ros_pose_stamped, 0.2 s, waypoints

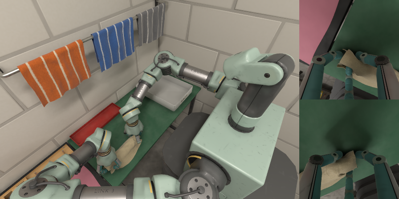R 422 50 835, 1 -7 -100, -86 -50 3, 36, tips 0 -27 146, 22 13 147, -21 13 146. L 417 254 835, 1 7 -100, 87 -49 -3, 36, tips 0 27 146, 23 -13 147, -21 -13 145. Base. Camera 49 362 1625, 45 -53 -72, -78 -62 -3
right_pose: {position: {x: 0.4219, y: 0.0502, z: 0.8353}, orientation: {x: 0.867, y: -0.497, z: 0.019, w: 0.028}}
right_gripper: {position: 0.0355}
right_thumb: {thumb_x: 0.0000, thumb_y: -0.0268, thumb_z: 0.1463}
right_index: {index_x: 0.0222, index_y: 0.0128, index_z: 0.1467}
right_middle: {middle_x: -0.0213, middle_y: 0.0129, middle_z: 0.1456}
left_pose: {position: {x: 0.4166, y: 0.2537, z: 0.8351}, orientation: {x: -0.864, y: -0.502, z: -0.020, w: 0.027}}
left_gripper: {position: 0.0357}
left_thumb: {thumb_x: 0.0000, thumb_y: 0.0265, thumb_z: 0.1461}
left_index: {index_x: 0.0228, index_y: -0.0131, index_z: 0.1467}
left_middle: {middle_x: -0.0214, middle_y: -0.0126, middle_z: 0.1454}
base: {forward: 0.0000, left: 0.0000, turn_left: 0.000}

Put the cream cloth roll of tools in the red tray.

right_pose: {position: {x: 0.4213, y: 0.0498, z: 0.8330}, orientation: {x: 0.867, y: -0.497, z: 0.019, w: 0.030}}
right_gripper: {position: 0.0114}
right_thumb: {thumb_x: 0.0000, thumb_y: -0.0138, thumb_z: 0.1423}
right_index: {index_x: 0.0072, index_y: 0.0038, index_z: 0.1397}
right_middle: {middle_x: -0.0083, middle_y: 0.0049, middle_z: 0.1406}
left_pose: {position: {x: 0.4165, y: 0.2542, z: 0.8325}, orientation: {x: -0.864, y: -0.502, z: -0.020, w: 0.029}}
left_gripper: {position: 0.0130}
left_thumb: {thumb_x: 0.0000, thumb_y: 0.0145, thumb_z: 0.1421}
left_index: {index_x: 0.0077, index_y: -0.0041, index_z: 0.1397}
left_middle: {middle_x: -0.0084, middle_y: -0.0046, middle_z: 0.1404}
